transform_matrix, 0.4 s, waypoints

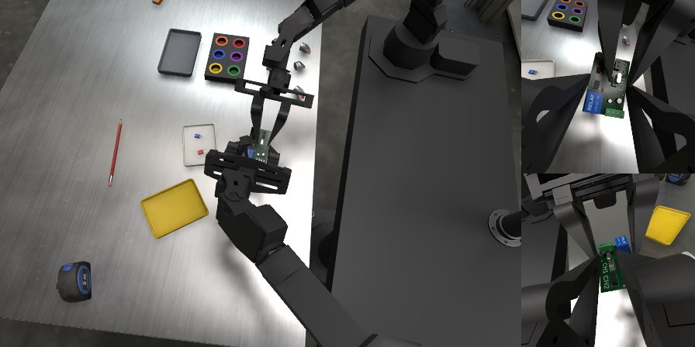R 386 -2 134, 0 83 -56, 100 0 1, 19. L 395 15 120, -2 -81 -58, -100 2 1, 44. Camera 352 303 679, 4 -39 -92, -97 -23 5
right matrix: -0.011 1.000 0.005 0.386 0.564 0.002 0.826 -0.002 0.825 0.011 -0.564 0.134; gripper: 0.019
left matrix: -0.003 -1.000 -0.025 0.395 -0.582 0.022 -0.813 0.015 0.813 0.012 -0.582 0.120; gripper: 0.044

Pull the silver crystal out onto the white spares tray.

right matrix: -0.010 1.000 0.009 0.387 0.561 -0.001 0.828 -0.003 0.827 0.013 -0.561 0.134; gripper: 0.000
left matrix: -0.006 -1.000 -0.028 0.394 -0.582 0.026 -0.813 0.014 0.813 0.011 -0.582 0.120; gripper: 0.039
